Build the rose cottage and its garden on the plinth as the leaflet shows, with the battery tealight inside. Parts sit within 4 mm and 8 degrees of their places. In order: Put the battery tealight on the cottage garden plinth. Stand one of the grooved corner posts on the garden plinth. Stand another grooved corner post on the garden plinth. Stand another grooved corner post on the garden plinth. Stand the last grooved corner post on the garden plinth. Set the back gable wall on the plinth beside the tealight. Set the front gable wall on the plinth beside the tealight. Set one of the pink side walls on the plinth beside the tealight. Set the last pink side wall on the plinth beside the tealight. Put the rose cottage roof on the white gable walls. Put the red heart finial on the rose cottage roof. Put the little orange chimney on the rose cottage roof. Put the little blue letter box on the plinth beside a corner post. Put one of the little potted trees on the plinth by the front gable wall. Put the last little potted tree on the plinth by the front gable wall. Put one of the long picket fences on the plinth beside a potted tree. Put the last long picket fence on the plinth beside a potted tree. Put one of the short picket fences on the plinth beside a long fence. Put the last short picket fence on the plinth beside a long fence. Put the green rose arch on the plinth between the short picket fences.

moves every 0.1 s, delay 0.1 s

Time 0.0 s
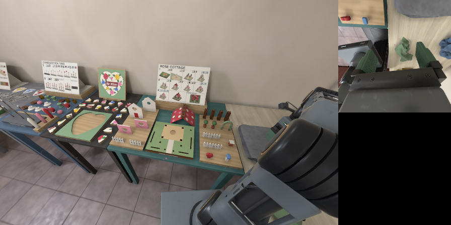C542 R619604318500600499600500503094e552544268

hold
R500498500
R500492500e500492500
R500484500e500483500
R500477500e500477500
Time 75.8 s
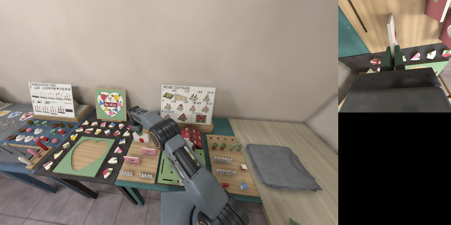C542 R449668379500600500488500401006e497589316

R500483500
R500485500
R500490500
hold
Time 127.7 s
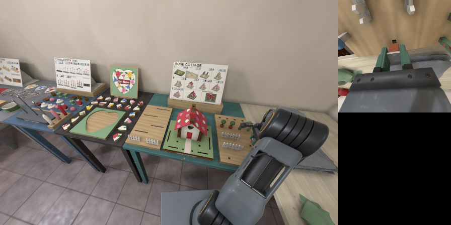C542 R630650347501600500523500597026e576560295

hold
R491495504
R481489509
R467482514
R458477518500499501500
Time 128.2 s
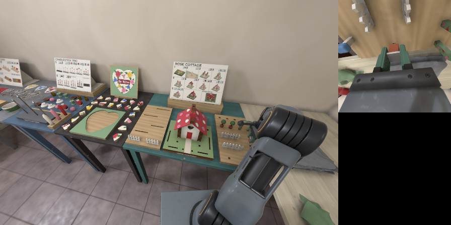C542 R625647349502600500523500597026e573559294

R452473521
R450472522
R450471523
R449471523
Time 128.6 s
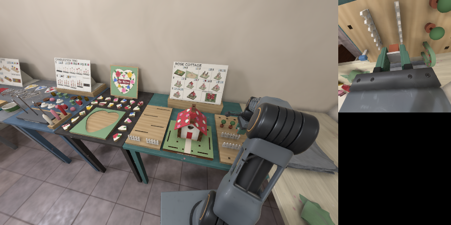C542 R605636358501600500522500597026e563554293

R449472523
R449472523
R450472523
R450471523500500501500
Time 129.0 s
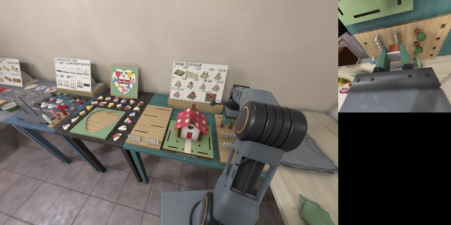C542 R584624368501600500522500597026e554551292

R450471522
R449472522
R449472523500500501500
R450472523
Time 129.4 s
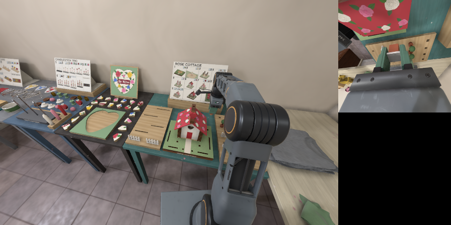C542 R563612377501600500523500597026e548551294

R452473522
R456477520
R468490514
R481503509
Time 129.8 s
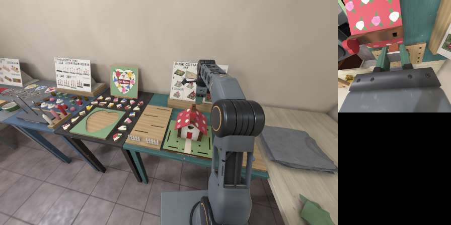C542 R544601386501600500523500597026e542554301

R492506504500500501500
hold
hold
hold
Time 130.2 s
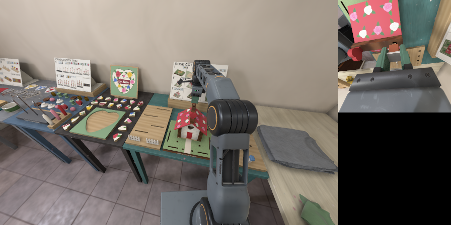C542 R540603388500600500523500597026e540556303

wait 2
R501502500
R501505500
R501506500
R500506500
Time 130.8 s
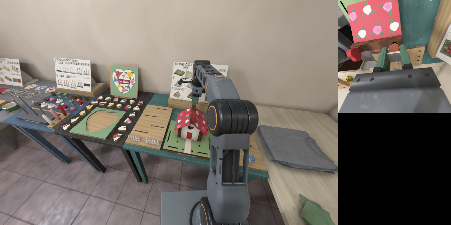C542 R540604388500600500523500597026e540556303

R500506500
R500506500
R500506500
R500506500
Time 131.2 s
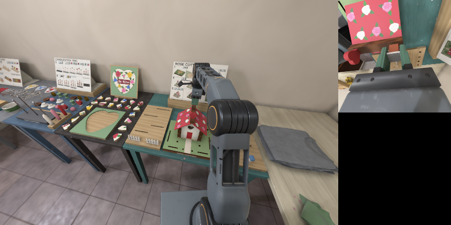C542 R540606388500600500523500597026e540556303

R500506500
R500504500
hold
hold
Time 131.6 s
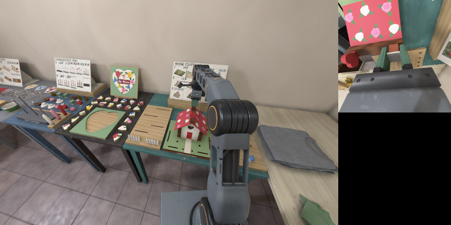C542 R540608388500600500523500597026e540556303

R500501500500500500514
hold
hold
hold
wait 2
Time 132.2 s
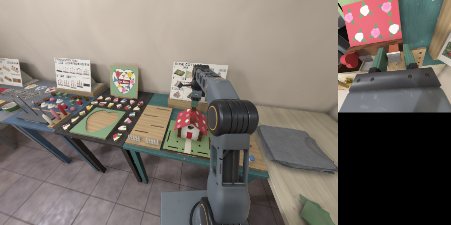C542 R540609388500600500523500597040e540556303

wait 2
R500489500
R501478499500500500508
R507470493
R516472486
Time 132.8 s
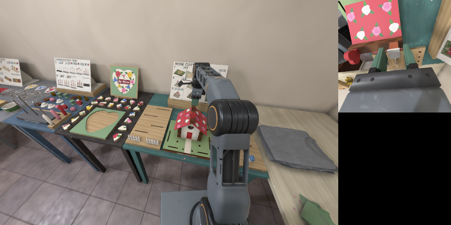C542 R541604388500600500523500597040e540556303

R527491476
R536514468
R540526464
R541527464
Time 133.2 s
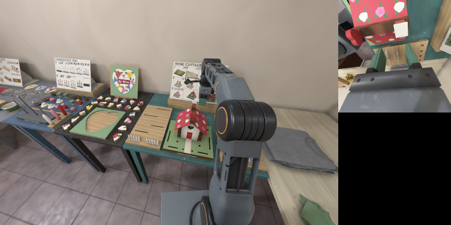C542 R551601379500600500523500597048e543551294

R541528464
R541528464
R540527463
R540527463
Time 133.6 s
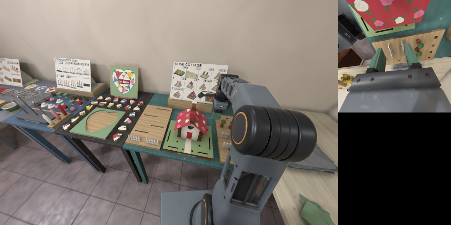C542 R568612363500600501523500597048e547546283

R541527464
R541527464
R541528464
R540528464
